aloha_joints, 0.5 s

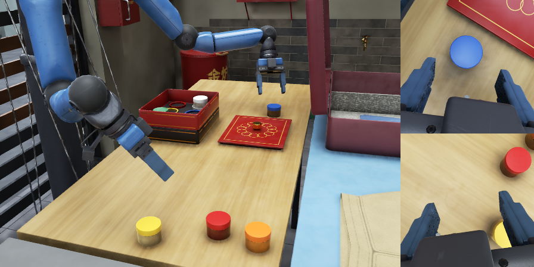R joints 41 8 105 33 -98 -78, 488 -409 124, 50 28 -82, 67 -72 16, 78. L joints 25 32 63 32 -96 -91, 616 340 88, 19 -49 -85, -93 -37 0, 78. Torso joints 711. Base. Camera 835 -1091 526, -31 86 -39, 94 33 -4
[0.441, 0.563, 1.096, 0.554, -1.678, -1.581, 0.83, 0.714, 0.132, 1.829, 0.578, -1.704, -1.359, 0.83, 0.711, 0.000, 0.000, 0.000]

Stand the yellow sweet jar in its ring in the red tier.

[0.443, 0.563, 1.094, 0.554, -1.678, -1.583, 0.83, 0.893, 0.328, 1.471, 0.554, -1.732, -1.392, 0.83, 0.711, 0.000, 0.000, 0.000]
